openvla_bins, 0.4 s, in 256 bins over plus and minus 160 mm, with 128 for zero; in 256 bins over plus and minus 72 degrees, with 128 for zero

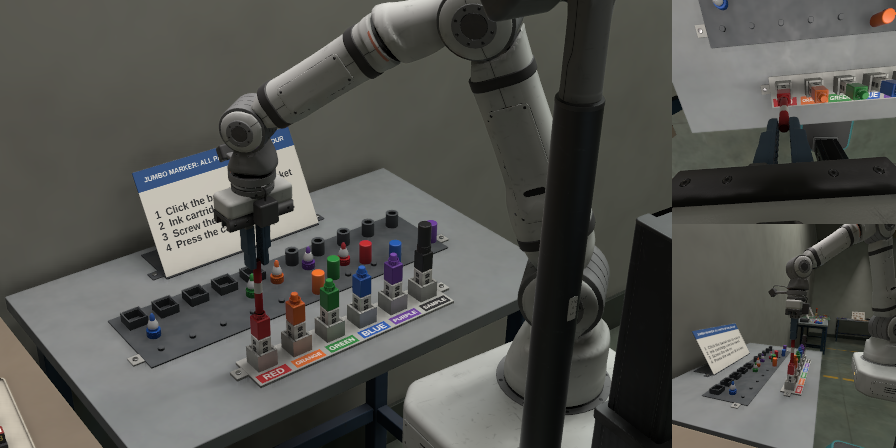R -121 52 1600, 1 87 50, 81 -30 51, 12. Base. Camera 1036, -1 -87 -49

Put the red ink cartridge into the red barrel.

128 130 129 128 128 128 22 128 128 128
